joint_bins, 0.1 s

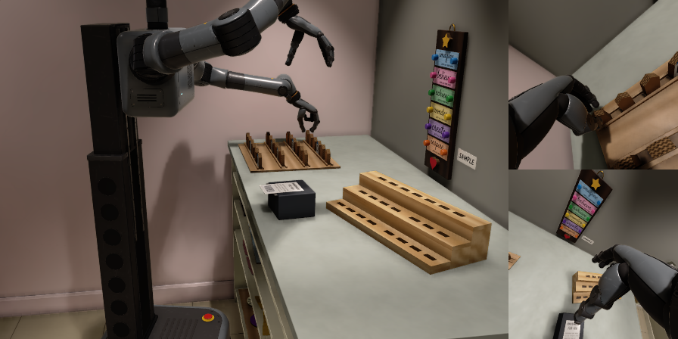R joints 91 54 -52 105 -108 97 -114, 505 -20 1240, 0 0 -100, 100 0 0, 96, tips 17 -13 122, 29 106 124, 6 107 125, -18 107 121. L joints -6 67 -3 89 59 -45 15, 518 597 892, 1 0 -100, -98 -22 -1, 20, tips 17 -28 123, 25 -65 125, 6 -65 125, -13 -40 66. Torso joints 711. Base. Camera 482 -1573 1400, -9 95 -30, 100 9 -1

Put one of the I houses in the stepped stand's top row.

128 128 128 128 128 128 128 255 128 128 128 128 128 128 128 128 128 128 128 128 129 127 127 126 128 129 127 27 128 128 128 128 128 128 128 128 128 128 128 128 128 128 128 128
